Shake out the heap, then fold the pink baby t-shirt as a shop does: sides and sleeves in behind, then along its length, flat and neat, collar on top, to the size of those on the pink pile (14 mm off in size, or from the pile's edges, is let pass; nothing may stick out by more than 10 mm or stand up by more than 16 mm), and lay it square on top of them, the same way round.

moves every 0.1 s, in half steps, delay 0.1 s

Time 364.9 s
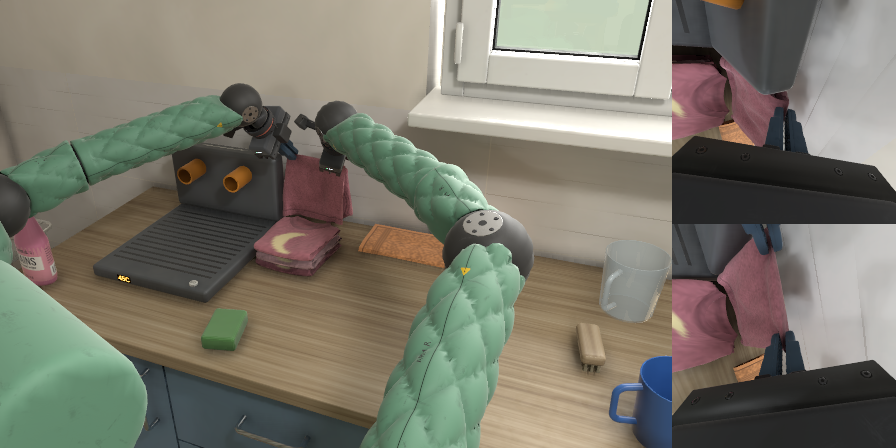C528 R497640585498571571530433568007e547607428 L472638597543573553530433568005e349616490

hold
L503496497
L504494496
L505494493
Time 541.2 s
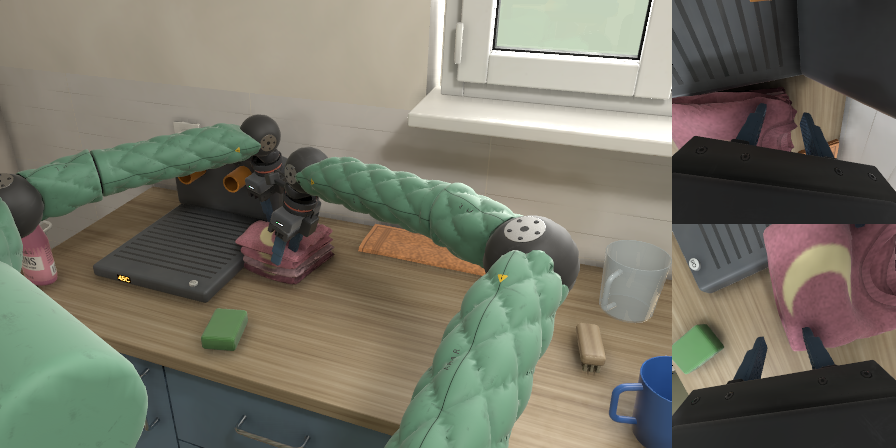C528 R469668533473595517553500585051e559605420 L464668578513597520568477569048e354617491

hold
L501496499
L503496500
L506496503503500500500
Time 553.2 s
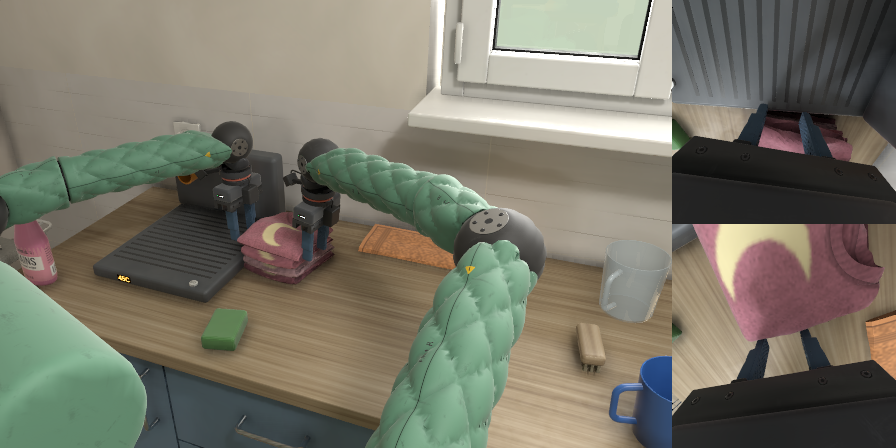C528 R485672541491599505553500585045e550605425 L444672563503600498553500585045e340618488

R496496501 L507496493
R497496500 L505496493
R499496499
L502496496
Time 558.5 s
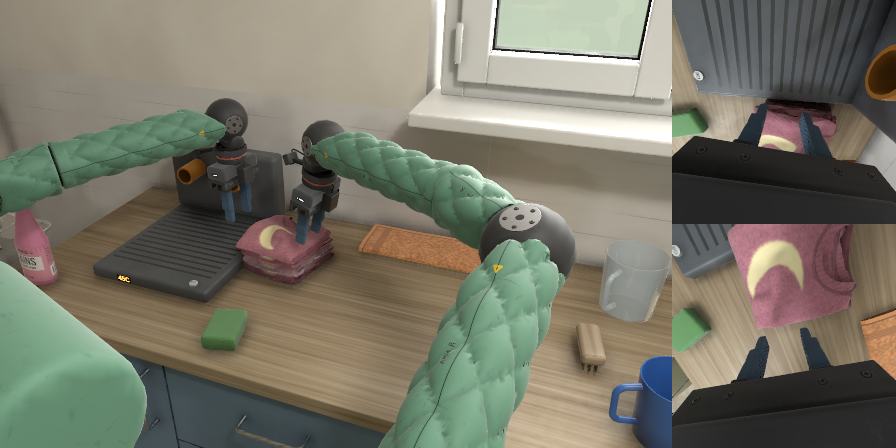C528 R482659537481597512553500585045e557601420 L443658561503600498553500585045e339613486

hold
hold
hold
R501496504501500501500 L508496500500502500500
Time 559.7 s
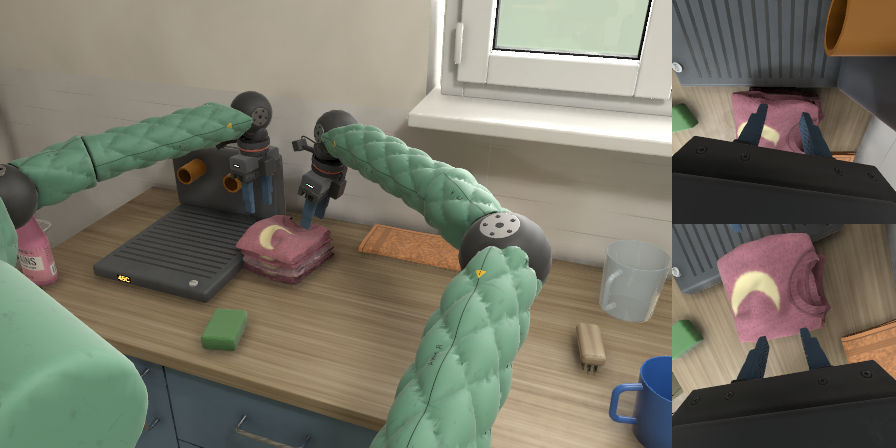C528 R484657550473595514550502587045e552606425 L454657568500600497560503580045e353612490

R510498532503498506500 L530498518501506501500
R509504530503498506500 L529504520500508500500
R507508529501500504500 L526508519497510500500
R508510523501500504500 L524510514497508500500
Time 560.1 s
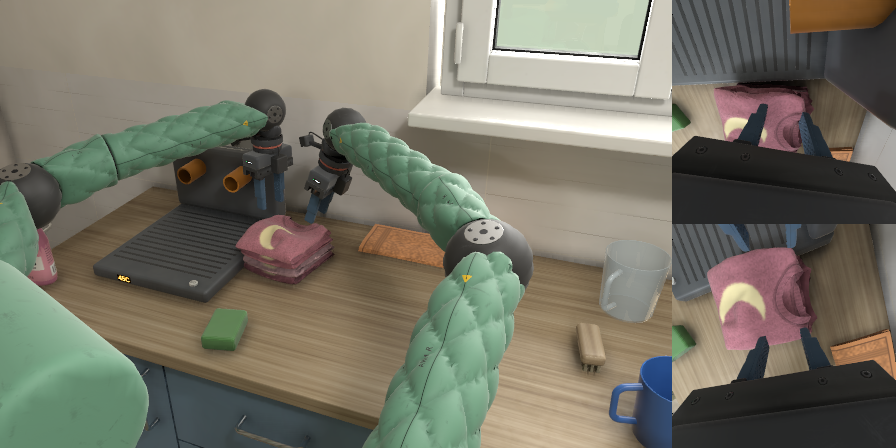C528 R486658557469594514548503587045e547610428 L460658573499600496564504577045e363612492

R506508516 L517508509
R505504506501500501500 L507502502500502500500
hold
R502496496
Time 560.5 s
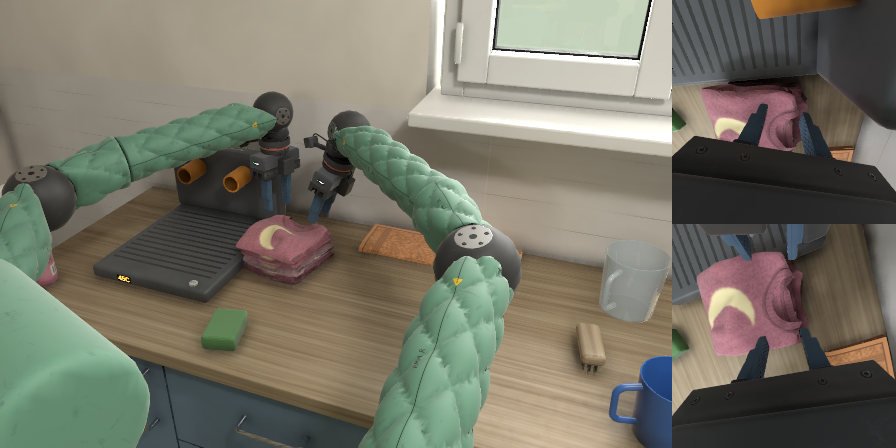C528 R487660561467593514548503588045e544614431 L463660575499600494567505574045e368614492

hold
L501498499
R501502499499500501500 L501504499
R503508500 L501508499499500501500
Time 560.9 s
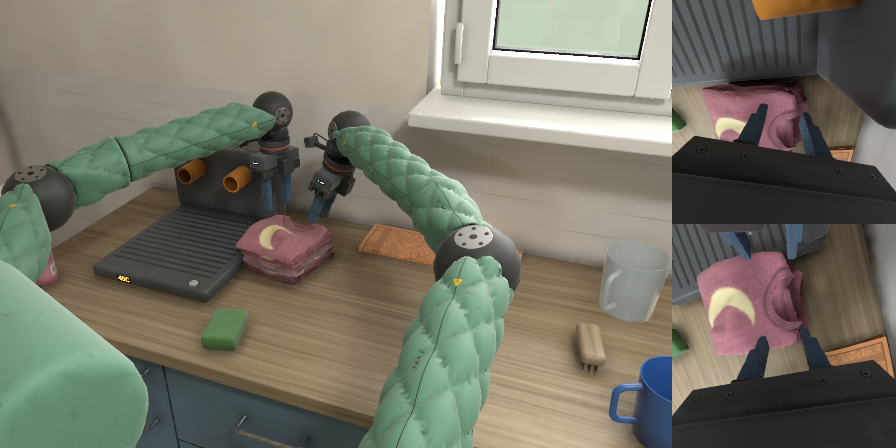C528 R487660560467593515548503588045e544614431 L463660575499600495567505574045e369614492

R503514500497500503500 L501512499497500503500
R504518499496500504500 L501518499496500504500
R503520500494500503500 L501520499496500504500
R501522499496500501500 L500522497496500504500
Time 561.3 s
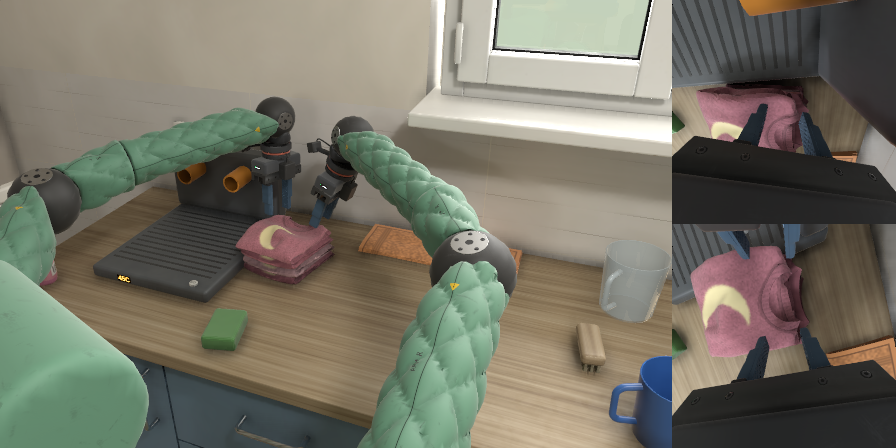C528 R487664561465593512548507587045e543616432 L463664576497600492567508574045e370615493

R500522497497500503500 L500520497496500501500
R502520496497500503500 L500520497496500501500
R502516496497500503500 L502516496497500503500
R499510496 L502512496
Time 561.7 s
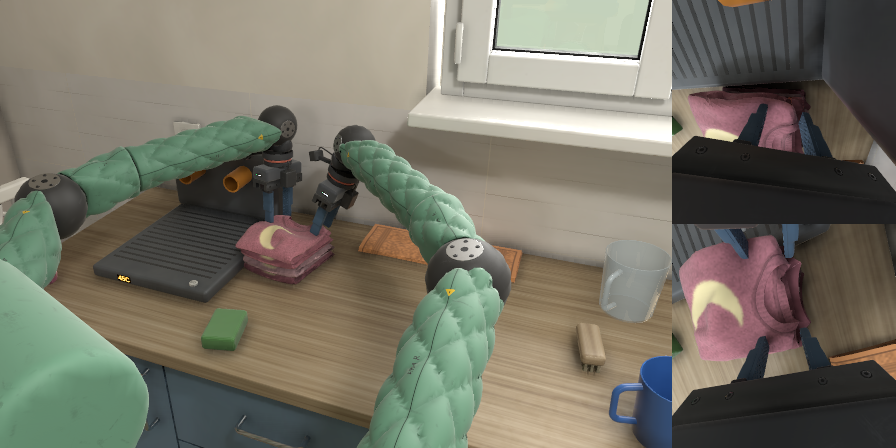C528 R487669562464593509548510587045e542620433 L463669576495599489566512574045e372618494

R502504496
hold
hold
hold
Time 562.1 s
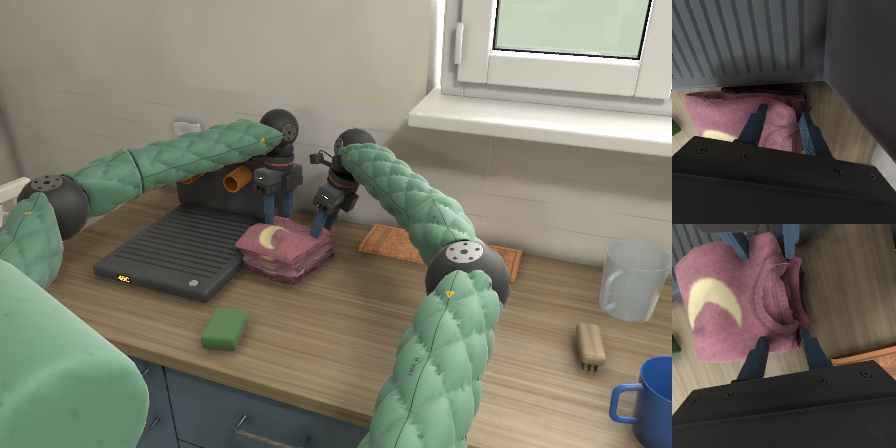C528 R487670561463593509548511587045e542621433 L463671576495599488566512574045e373619494

hold
R500498497501500499500 L502498496501500499500
L502500496
R502498496501500499500 L500498497501500499500
hold
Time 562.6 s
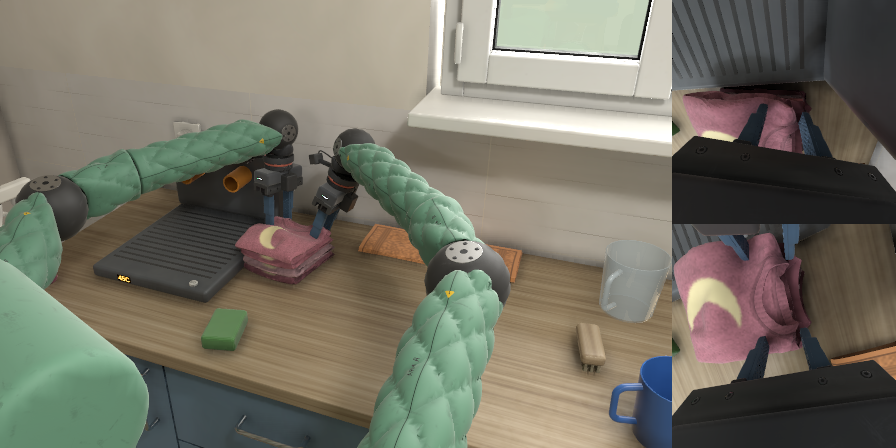C528 R487670561464593509548510587045e542621433 L463671575495599489567511574046e372619494

hold
hold
R499498496 L499498496501500501497
R497498494500500500495 L499498496500500500504
R499498493499500501500 L500496494499500501500
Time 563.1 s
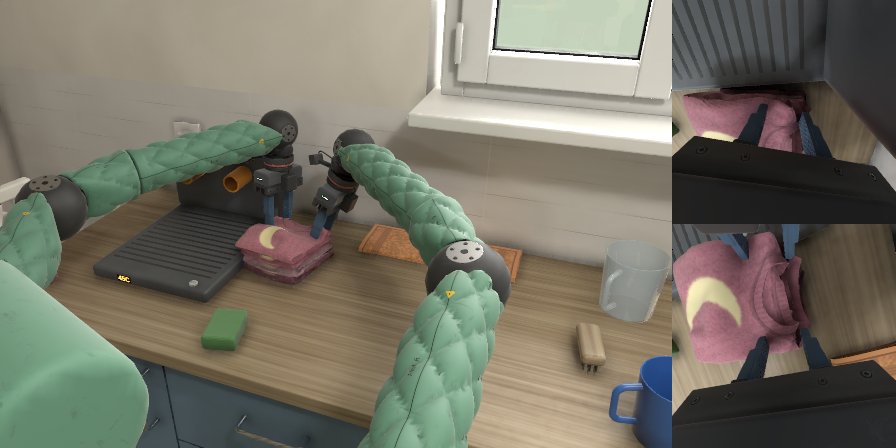C528 R487671561464593509548510587045e542621433 L463671575495599489567511574045e372619494

R499498493499500501491 L499498493499500501504
R499498493499500501500 L499498493499500501500
R499498493499500501496 L497498494499500501497
R499498493497500503500 L497498494497500503500
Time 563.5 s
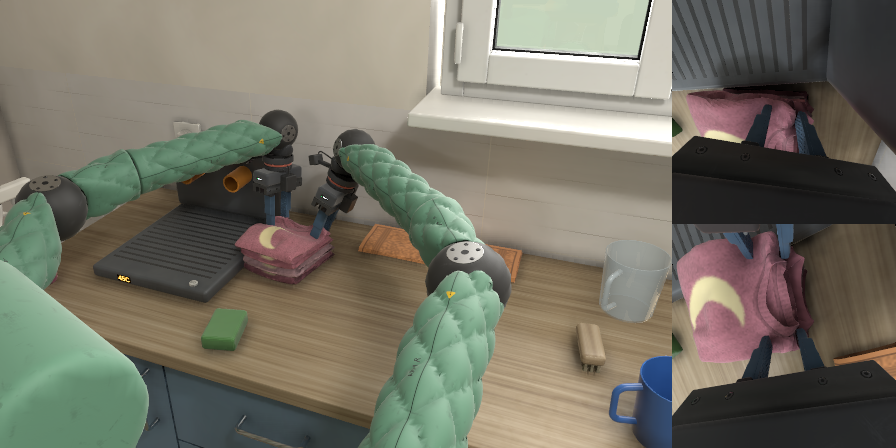C528 R487670561463593508548512587032e542621433 L462671575494599488566513574032e372619494

R499498493497500503497 L497496494497500503497
L497496494
R500498494
L499498496
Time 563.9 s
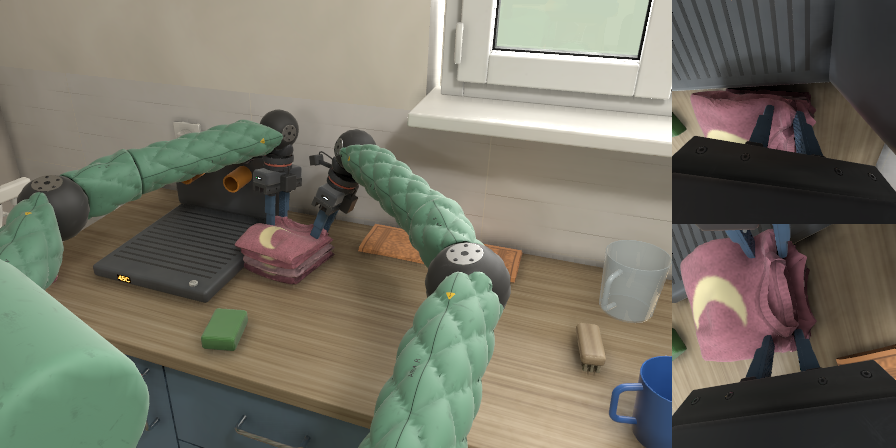C528 R487671560462592506548514587029e542622433 L462671574493599486566515573029e373619494

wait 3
R499498496
R499498496500500500497 Le530508503
R499498496500500500496
L500498494500500500497
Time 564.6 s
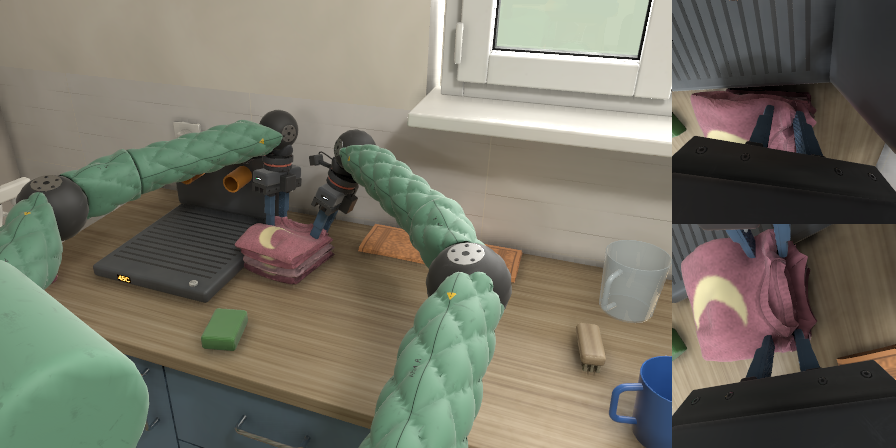C528 R486671560462592506548514587029e542622433 L462671574493599486566515573029e373619494

R500498494
R499500493499500501495 L497498494499500501491
R499500493497502503500 L497498494496500501500
R497500494496502501497 L497498494494500503497
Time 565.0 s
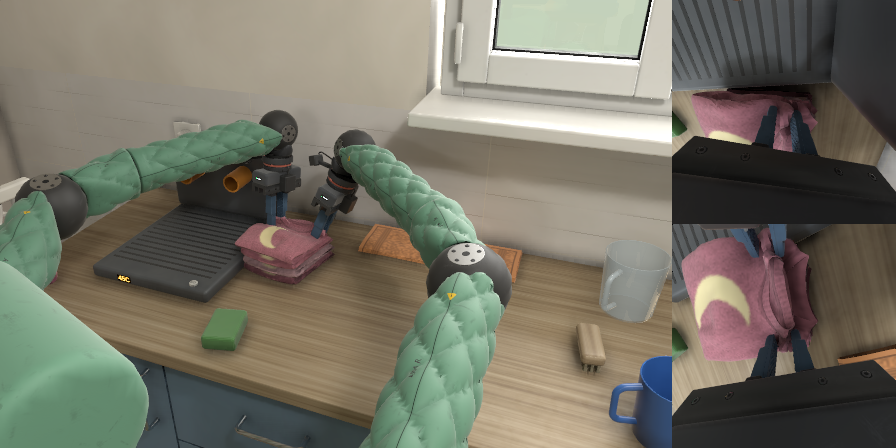C528 R486670559462592506547515587021e543622433 L461671574493599486566516573020e373618494

R497498494496500501500 L497498494
R497498494 L497498494497500503500
R500500494499500501500 L497498494
hold
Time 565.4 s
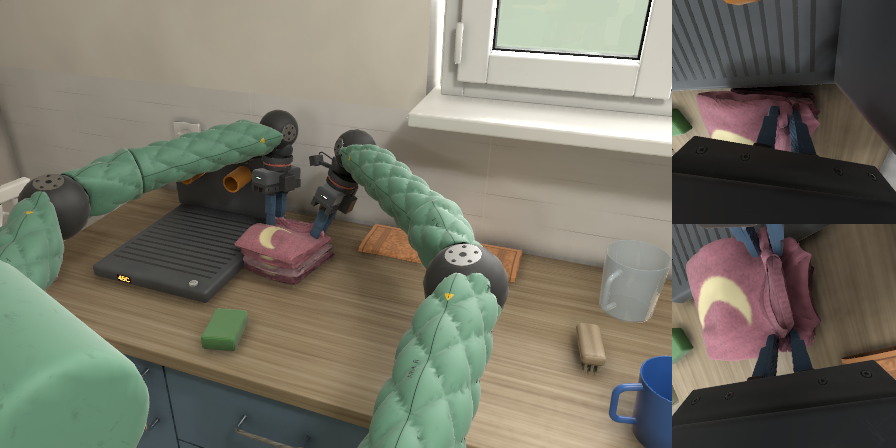C528 R486671559460592503548518586018e542623434 L461671573491598482566519573018e374618494

hold
hold
R503498500504500499510 L504498502506500497511
R505498506509500495525 L508498506509500495526
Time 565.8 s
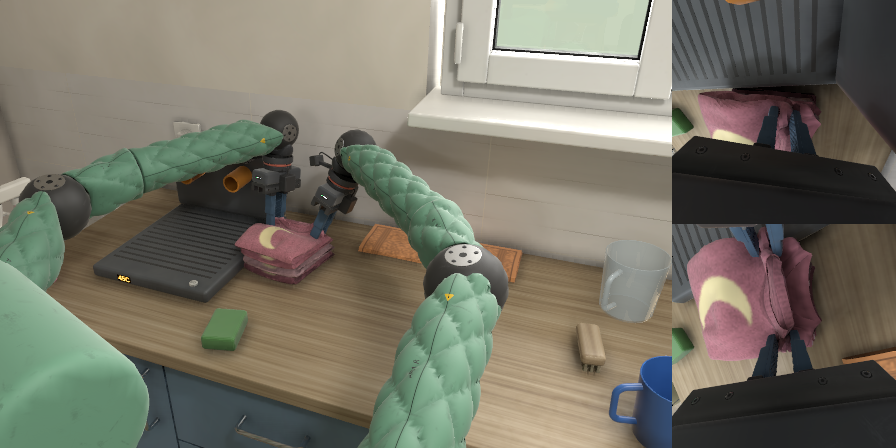C528 R486671559460592503548518586018e542623434 L461671573491598482566519573018e374618494

R508496509510500493500e476500509 L510494507512500495500
R508492509510500493519e477500508 L508492506512498495511
R506482503507500496500 L504484504509496498500
R503476497501500499506 L500478500503496503506
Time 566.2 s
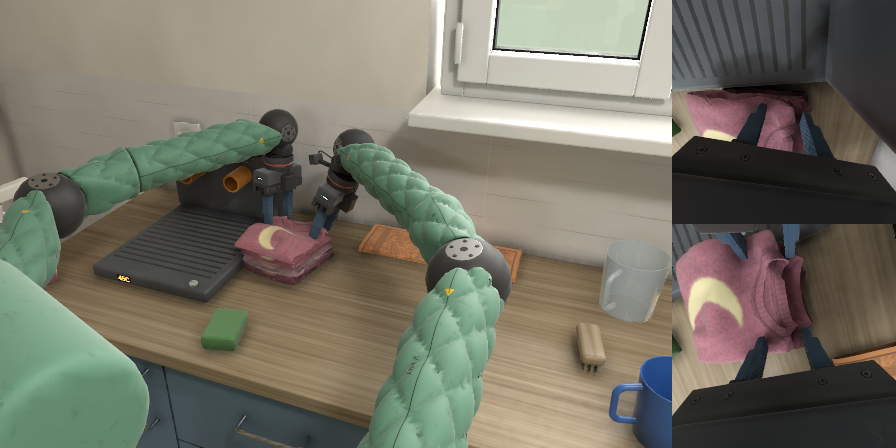C528 R487670561464593509548510587047e542620433 L462670575495599490566511575047e372618493

R502480493496500504500 L497482494497498508500
R498488489490500507500 L495490491493498510500
R499502490491500505500 L496500493493498507500
R500508494 L500506494
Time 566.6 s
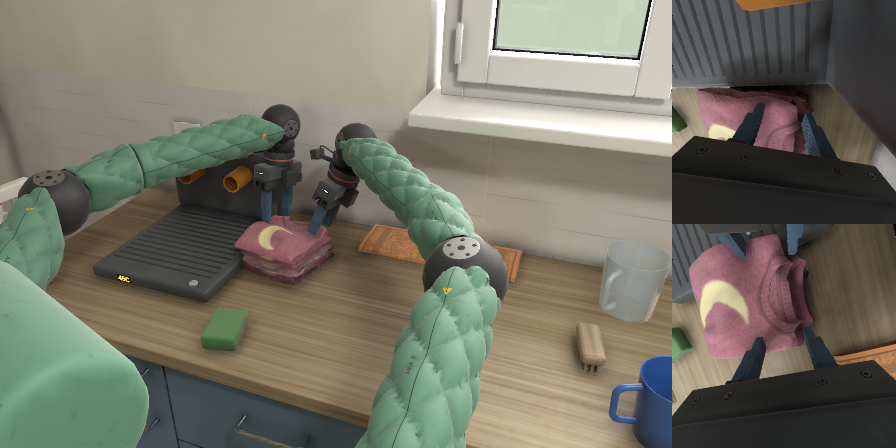C528 R487667560461592505548515587053e541620433 L461668575490599487564517575053e374616493

R500510494 L500510494499500501500
R500506494 L500508494
R502502496
hold
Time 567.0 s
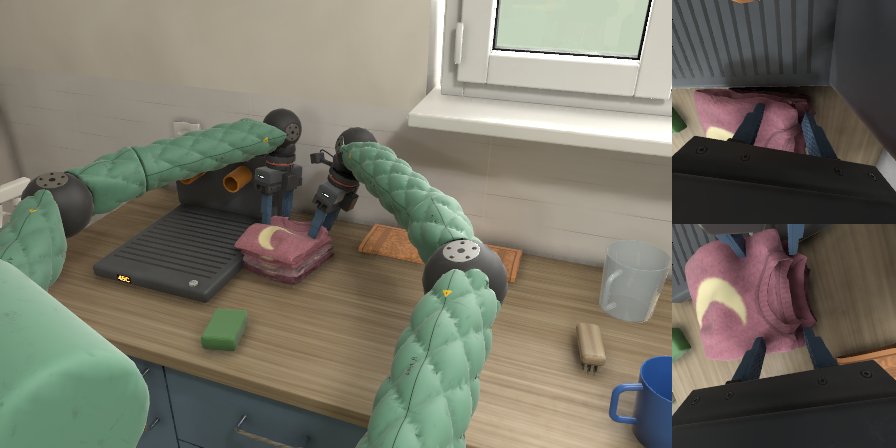C528 R487670560461592504548516586053e541621433 L461671575489598485563518575053e375617493

hold
L500498497
R502500496
L500498497
L503498497
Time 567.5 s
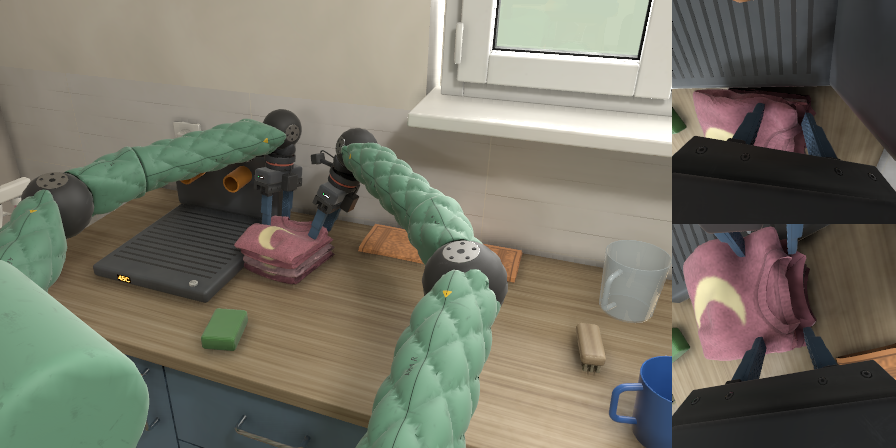C528 R487670560461592504548516586053e541621434 L461671575489598485563518575053e375618494

hold
L502498496
R499498496
hold
hold
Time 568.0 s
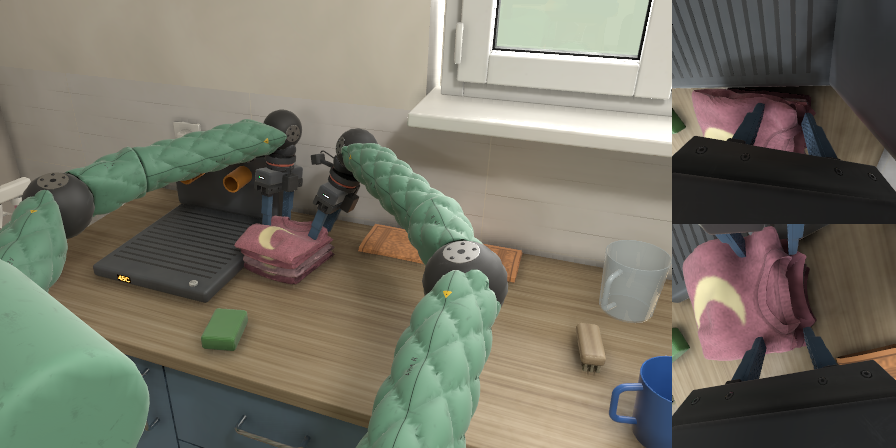C528 R487670560461592504548516586053e541621434 L462671575489598486563518575054e375618494

hold
hold
R502498496 L500498497
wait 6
R502494496499500501496 L500494494500500500496
R500494494 L500494494499500501500
R499496493499500501491 L497496494497500503491
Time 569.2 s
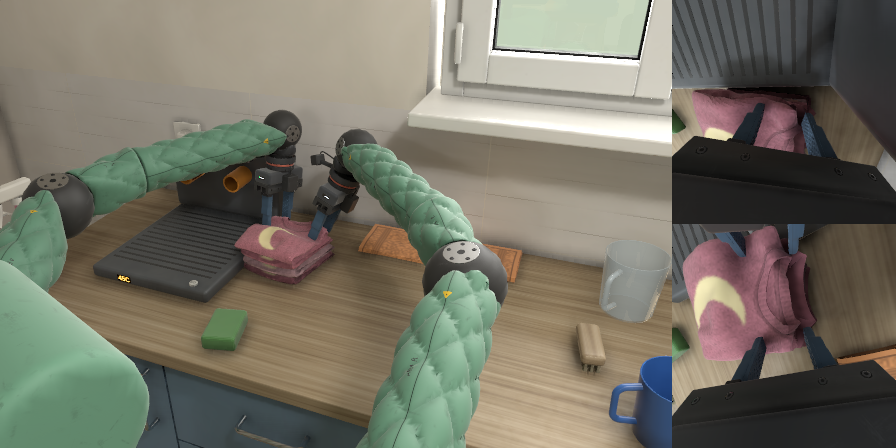C528 R487670560461592504548517586053e541622434 L461671575489598485563518575053e375618494

R498496491497500503500 L499498493497500503500
R498498491496500504494 L498496491497500503494
R496498490496500504500 L495496491497500503500
R498498491496500501495 L495496491496500504495
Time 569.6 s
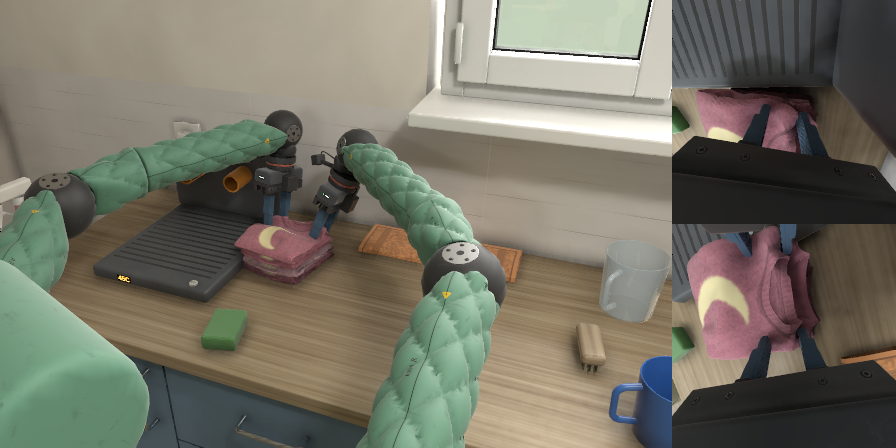C528 R486670559459591502547519586039e541622434 L461671574487598483563521575039e376618494

R499496490496500501500 L496498493496500504500
R498496491496500504497 L498498491494500503497
R498498491
R498498491497500503500 L497496494497500503500
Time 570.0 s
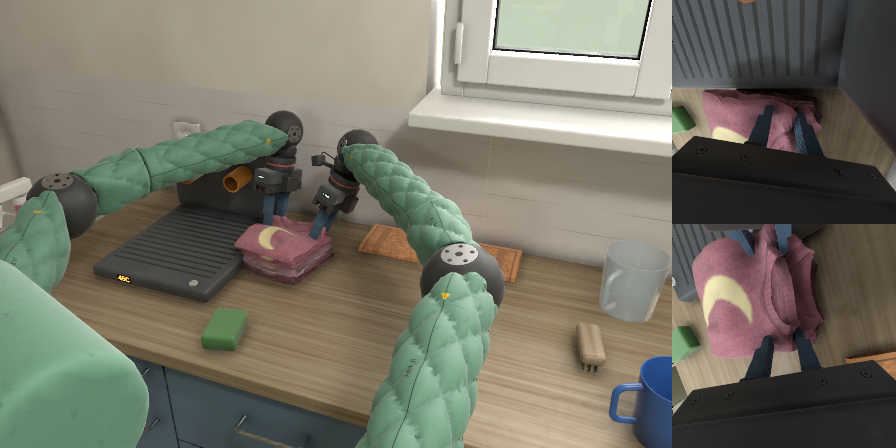C528 R486670558457590499547523585031e540623434 L460671573485597480563525574031e377618494

hold
hold
hold
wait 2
R502498496500500500497 L500498494500500500497
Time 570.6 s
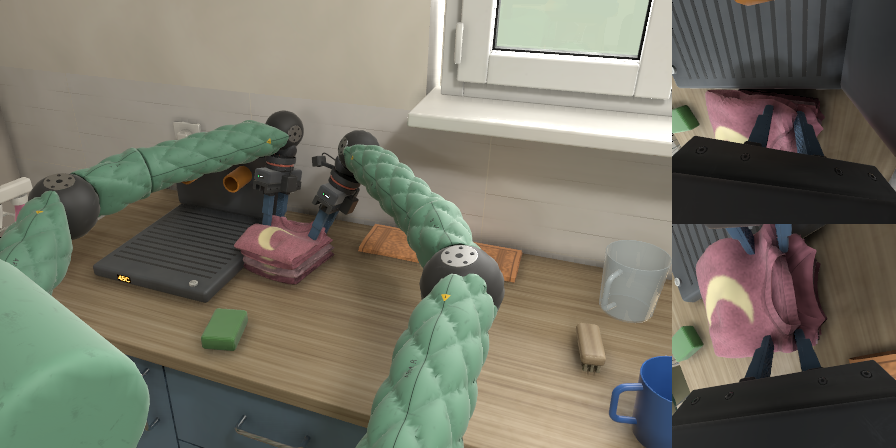C528 R485670557456590498547525585031e540623434 L460671573484596478562527573031e378618494

R500498494500500500494 L500498494500500500504
R499498493499500501500 L497498494
R499498493499500501496 L497496494499500501505
R499498493 L497496494
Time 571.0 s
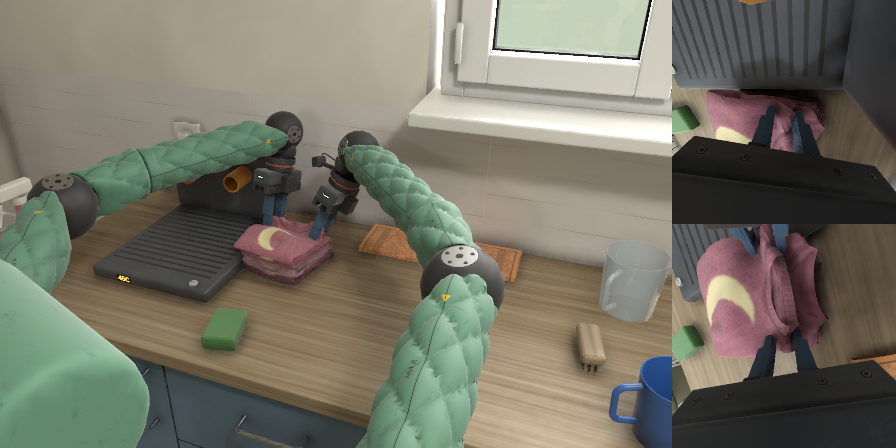C528 R485671557456590497546526585021e541624434 L459671572484596478562527573021e377618494

R498498491500500500495 L499498493499500501506
R498496491 L496498493500500500500
R499496493500500500494 L496498493501500499504
R499496493 L496498493
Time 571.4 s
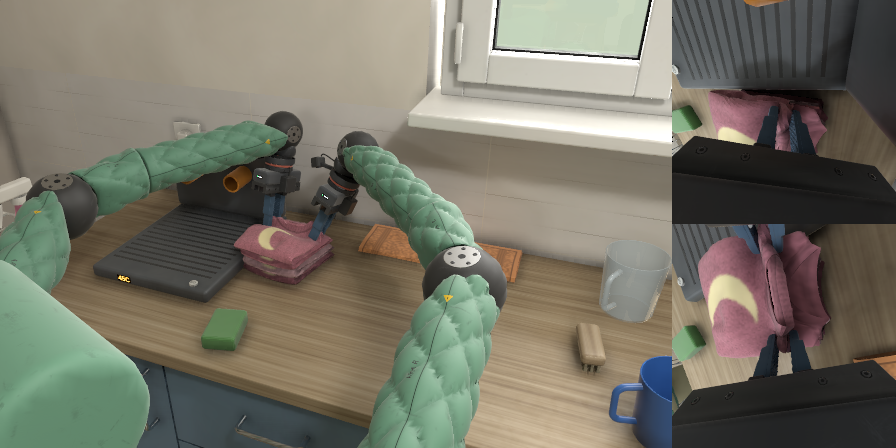C528 R485670556456590497546526585012e541624434 L459671571484596477562528573014e377618494

R499498493501500499494 L497498494501500499490
R499498493 L500498494503500500493
R500498494501500499495 L500500494
R500500494501500499500
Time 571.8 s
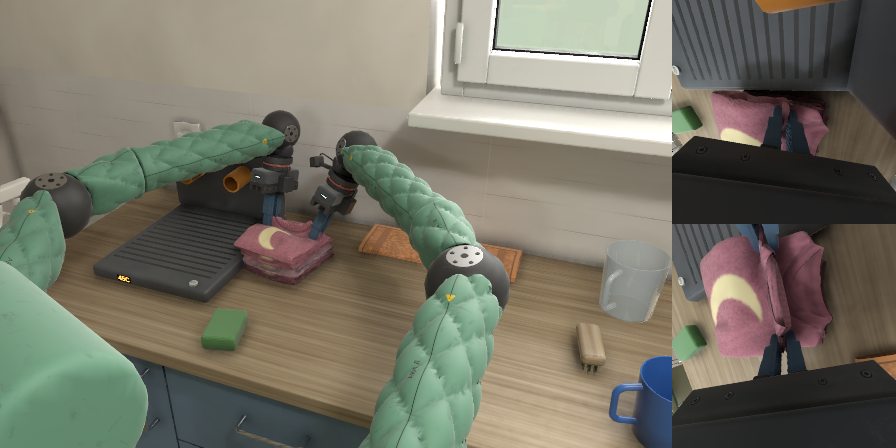C528 R484670555456590497546525585008e542623433 L458670571484596479562527574009e375618494

L499500496501500499500
L500500494
hold
hold
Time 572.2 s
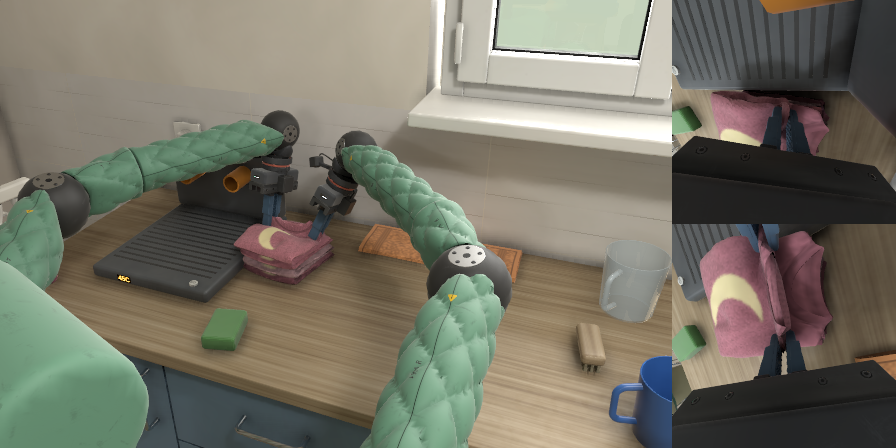C528 R484670555457590498547524585008e543623433 L458670571485597479562526574009e374618493

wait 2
R500498494501500499500 L499498496
R500494494503500497500 L499496496501500499500
R500490494503500497500 L500492494503500497500
R500488494504500496500 L499488493506500497500
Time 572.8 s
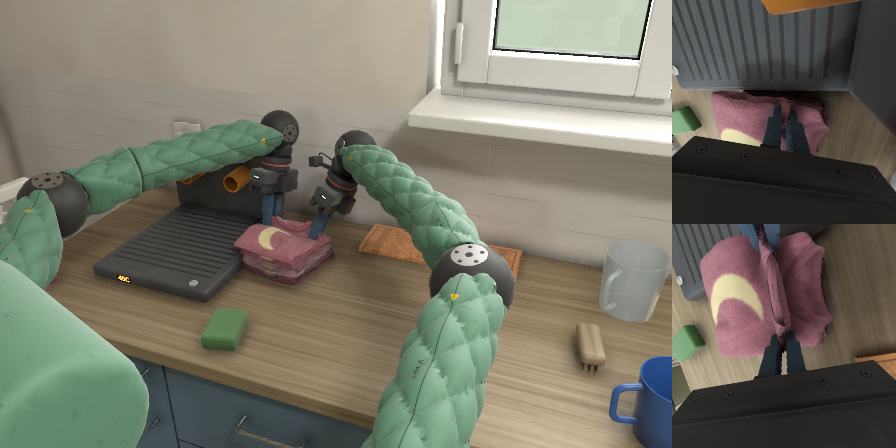C528 R484669555458591499547523585008e543622433 L458670571486597480562525574008e373617493

R500486494506500497500 L499486493506500497500
R499484493507500496500 L500484494507500496500
R500484494507500496500 L500484494507500496500
R500484494507500496500 L497484494507500496500
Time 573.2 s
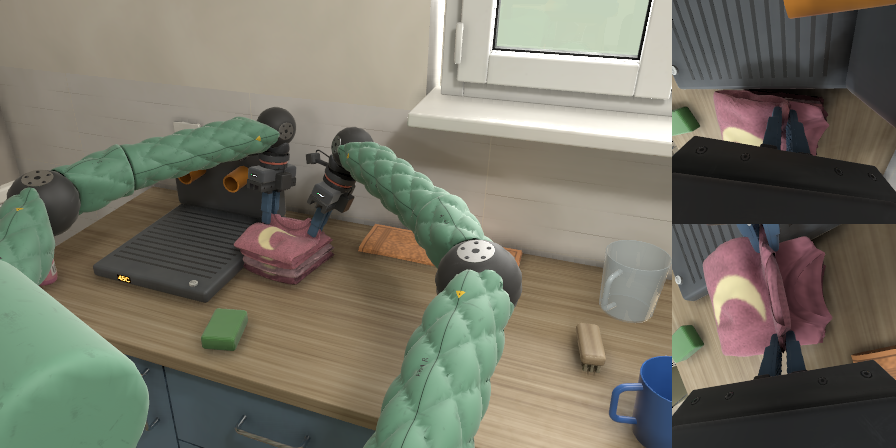C528 R484667555460592503547518586008e545620431 L458668570488598484563520575008e370616493

R500486494506500497500 L499488496504500496500
R499490496504502496500 L499490496503500497500
hold
R502496496500500500500
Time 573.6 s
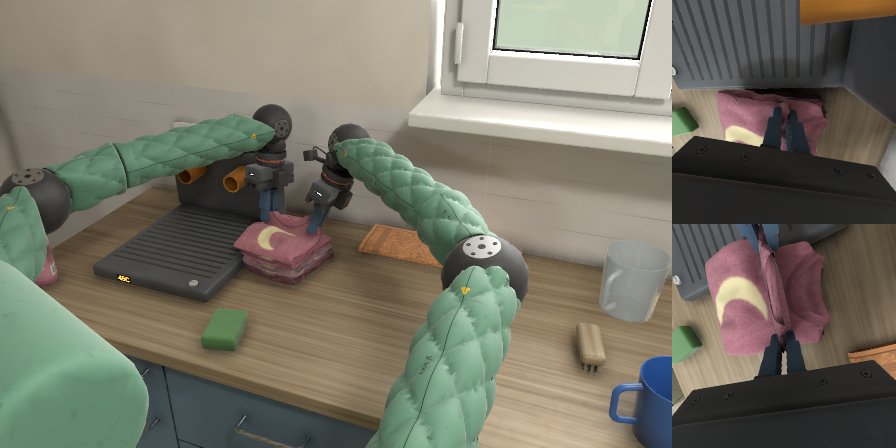C528 R484665554462592506548514587008e547617430 L457666570490599487563516576008e366615493

R502496496
L502496496
hold
hold
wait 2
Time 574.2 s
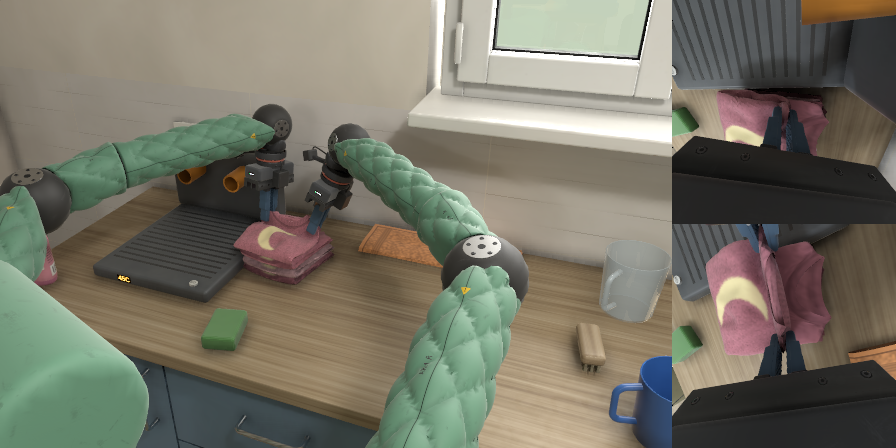C528 R484665554462592506548514587008e547617430 L457666569490599487563516576008e366615492

hold
R500490494503500500500 L499488493503500500500
R498482491504500499500 L496480490504500499500
R495470486504500496500 L493470487506500497500
R492466483504500496500 L491468484504500496500
R491464481507500496500 L489466480504500496500
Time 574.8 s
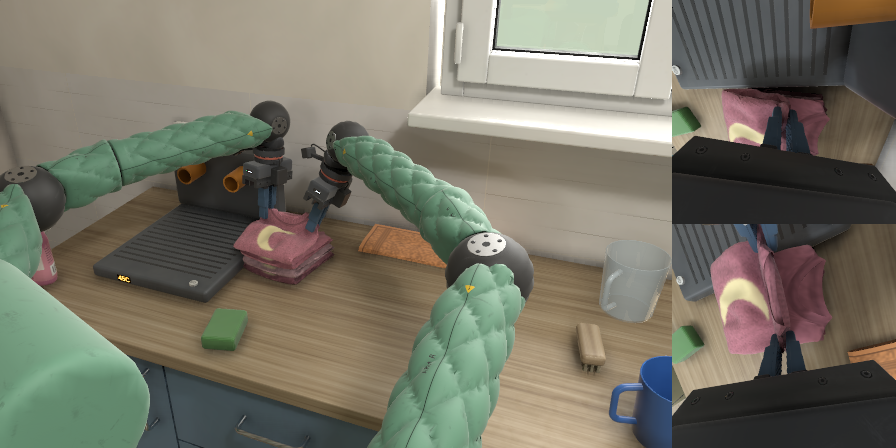C528 R483663553463593508548512587008e548615429 L457663568491599490563514576008e363613492

R492468480506500497500 L491466478506500497500
R491468478506500497500 L489468480506500497500
R490468477 L489470480504500496500
R487470474503500497500 L487472477503500497500
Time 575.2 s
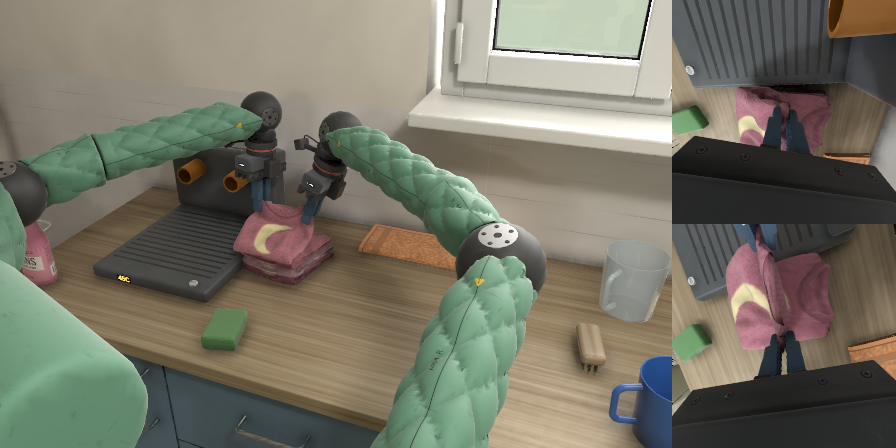C528 R481656549465593512548507587008e551610426 L454657564493600494564509577008e357611490

R487474474503500497500e494490500 L487470474504500499500
R486474473504500499500e496486498 L487472471504500499500e487492495
R484472471504500499500e497492500 L484472471503500497500
R486474473504500499500e497496500 L484474471503500497500
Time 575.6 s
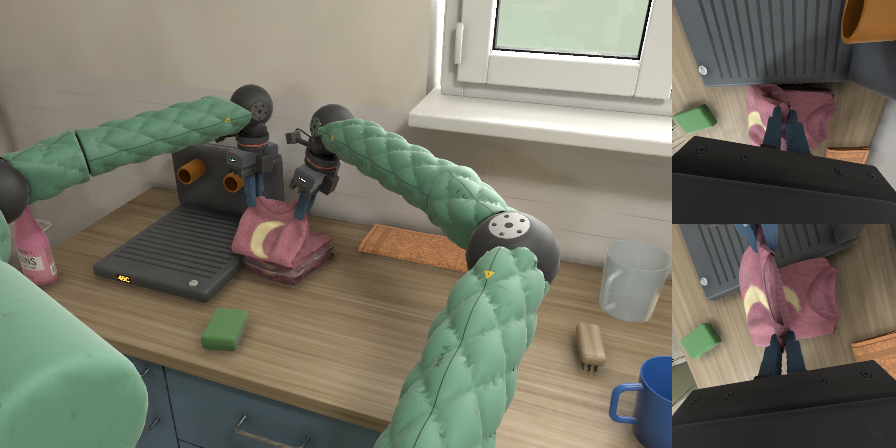C528 R478651545467593514548504587008e554604423 L451651560495600497564506577008e350608488

R486476473503500497500e497496500 L486476473
R486478470503500497500 L484478471501500499500
R486478470 L484478471501500499500
R486478470501500499500 L486478470501500499500
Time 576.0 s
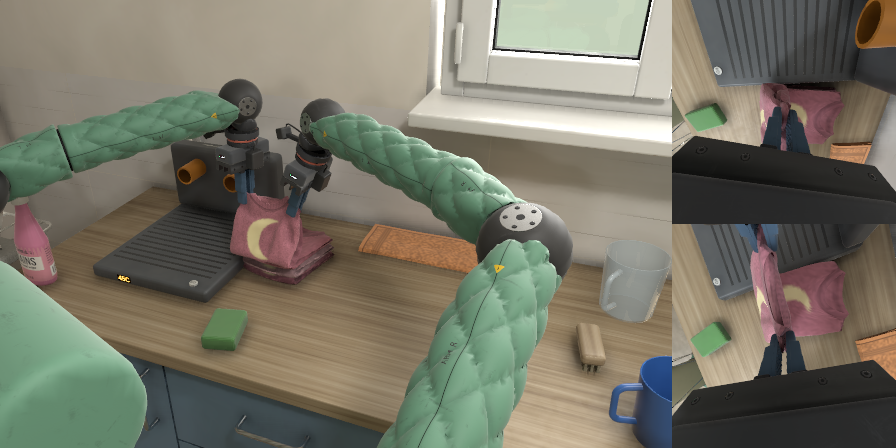C528 R474646539468593516548501588008e556600420 L448647554497600498564503577008e343606486

R484478468503500497500 L483478470503500500500
R483480470 L483478470504500499500
R483480470503500500500 L484480468
R483478470 L483478470
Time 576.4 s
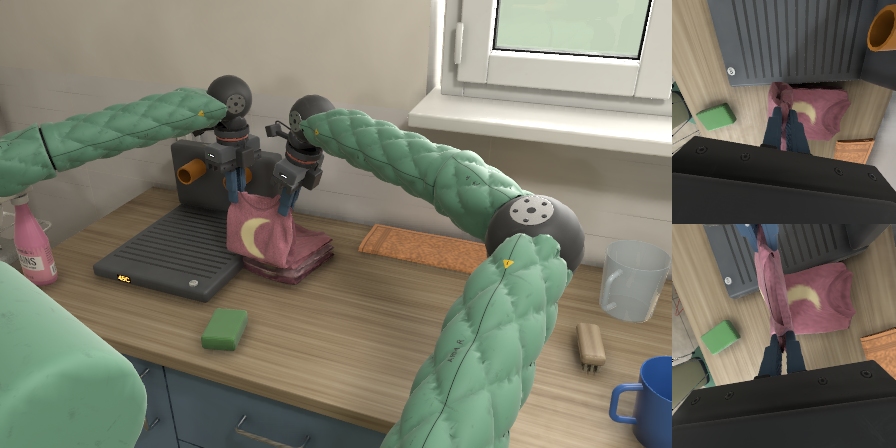C528 R471643533470594518548499588008e558596417 L444643548498600501564501577008e337605484

R487476471 L486476473
R486474470 L486474473
R486472473501500499500 L486474473
R488478478 L488478475
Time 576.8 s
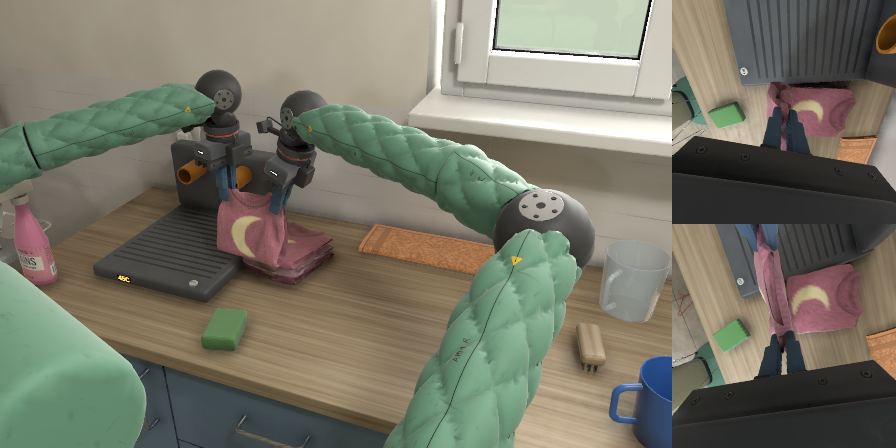C528 R467638527469593519548498588008e560593415 L441639543498600501564501577008e332604482

R494482484 L492482483
R498490489
R500494494
L500496497
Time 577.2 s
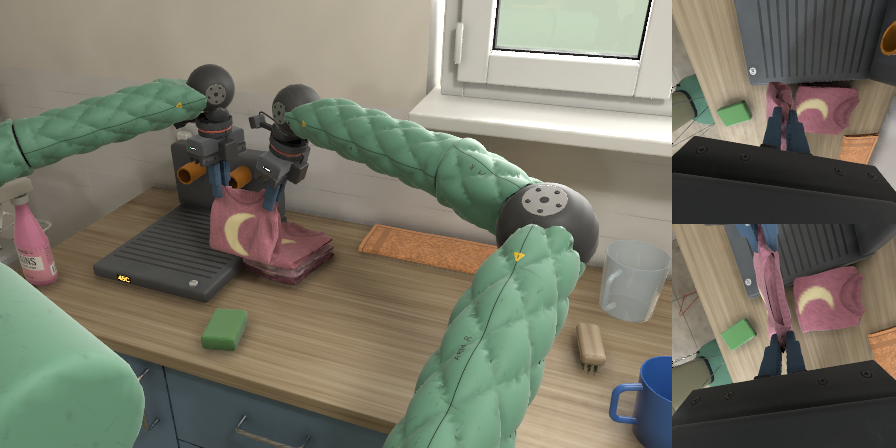C528 R465635524470594519548498588008e560591414 L439636540498600501564501577008e330603481

hold
L499494496501500499500
L502496496
hold
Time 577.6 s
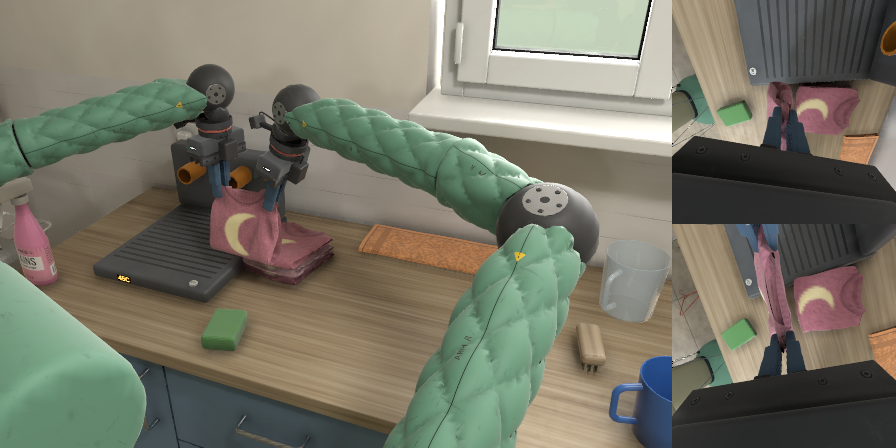C528 R465635524470594519548498588008e560591414 L439636540498600501564500577008e329603480

hold
hold
hold
hold
R503502497 L503502497
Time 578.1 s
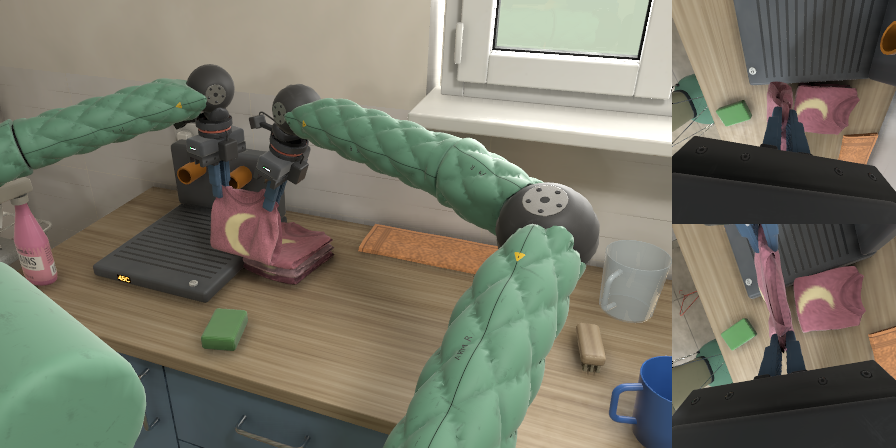C528 R465635524470594519548498588008e560591414 L439636540498600501564500577008e329603480

R506508497 L506508500
R510516499 L510516502
R511522503e495520513 L513522505
R511526506 L511526506
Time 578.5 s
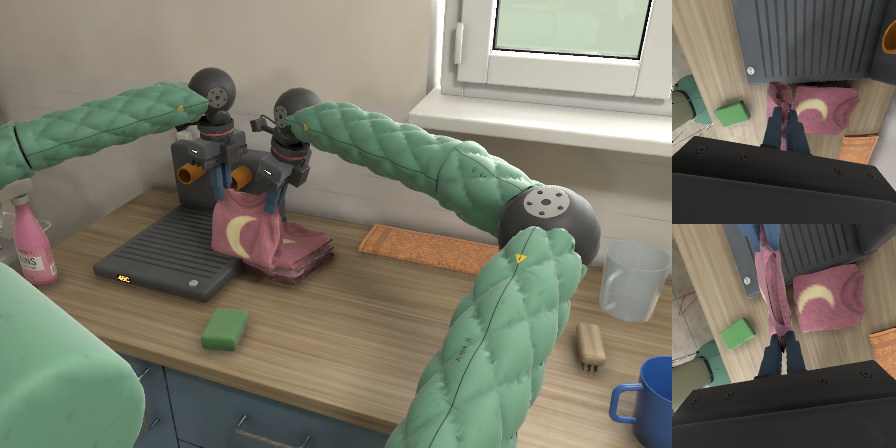C528 R466638525470594519548498588008e561592414 L440638540498600501564500577008e330604481

R510524507 L510524507
R511522509 L509520510
R512516513 L512514513
R513510518 L513510518e533502513
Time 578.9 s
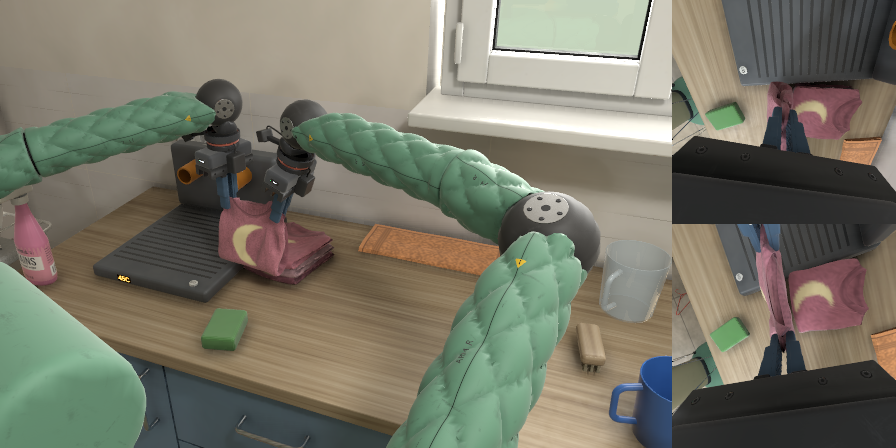C528 R468643527470594519548498588008e561595415 L442644543498600501564500577008e332606482

R516506520 L516506520e536502513
R519504523 L516504523
R519504523 L517504525
R516506523 L518506522
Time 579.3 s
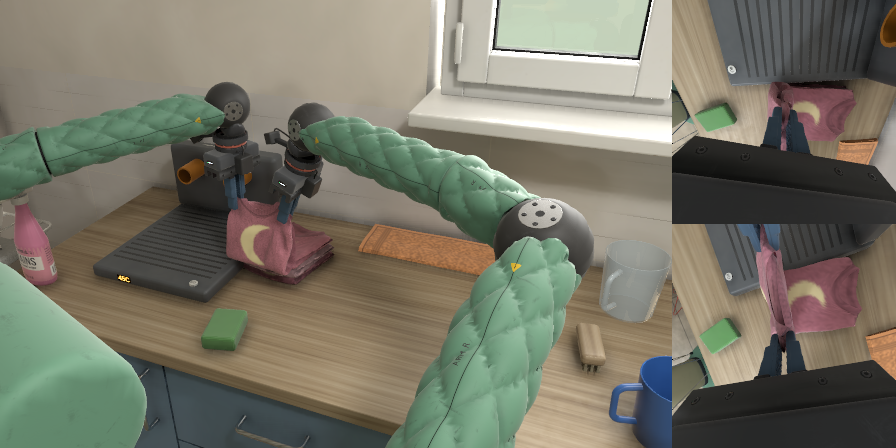C528 R471646532470594519548498588008e560598416 L445646547498600501564500577008e336606484

R515508522 L516506520
R516510520 L515508522
R516510520 L516510520
R516510520 L516512520
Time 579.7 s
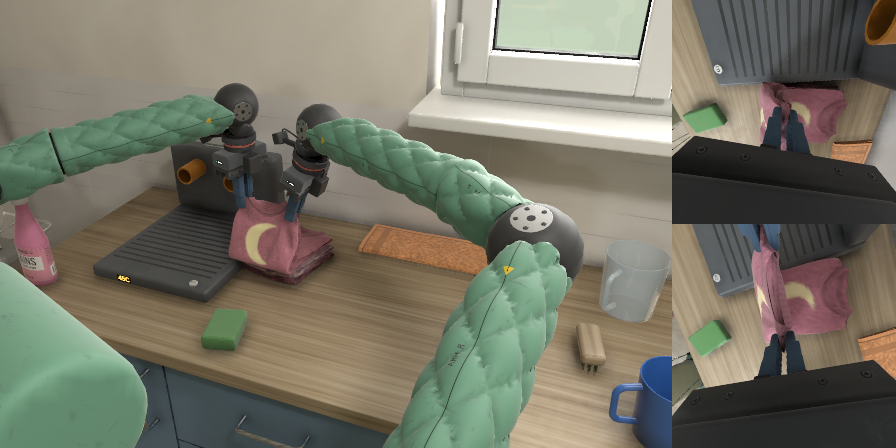C528 R474648537470594519548498588008e558600419 L448649553498600501564500577008e341607486

R515512519 L515512519
R516514518 L515514519
R513516518 L515514519
R513514518 L512514516
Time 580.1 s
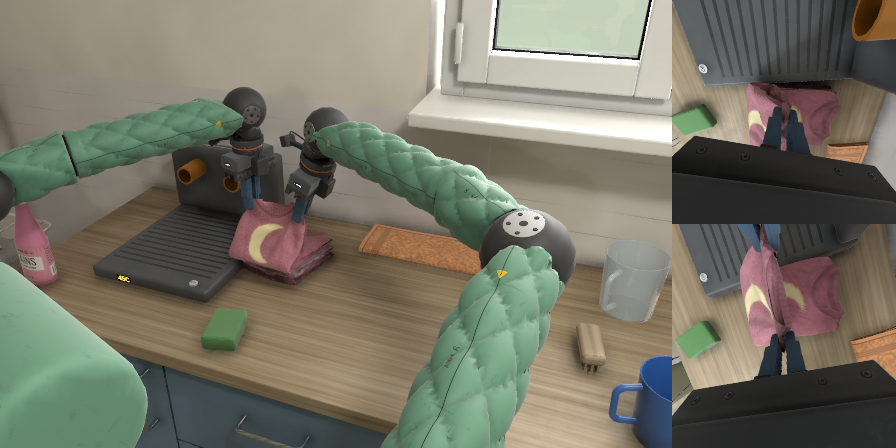C528 R477652542470594519548498588008e557604421 L451652558498600501564500577008e346608488

R512516516 L511516515
R512520513 L511520515
R512522513 L514520515
R512520513e479524519 L514520515
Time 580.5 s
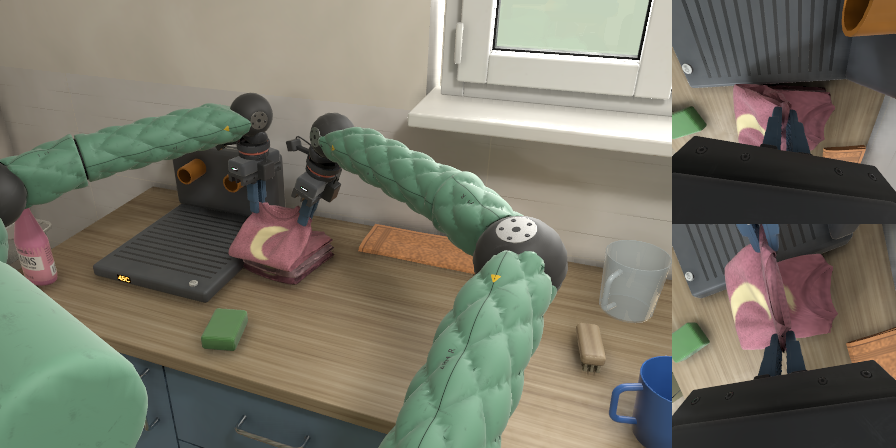C528 R480656546470594519548498588008e556607423 L454657562498600501564500577008e350610489

R512518513 L512520513
R511520512 L508522512
R509522510 L508522509
R508518509 L507518507
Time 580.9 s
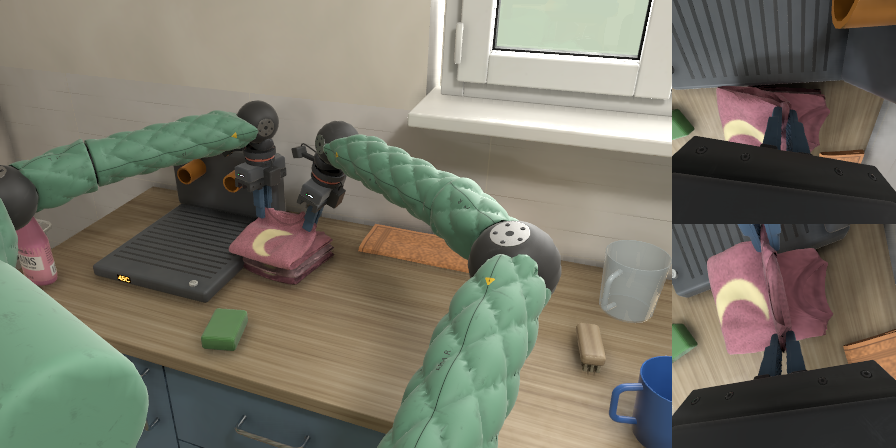C528 R482661550470594519548498588008e554609424 L456662565498600501564500577008e353613490

R504512504 L505510506
R503506500 L504502502
hold
L500496497
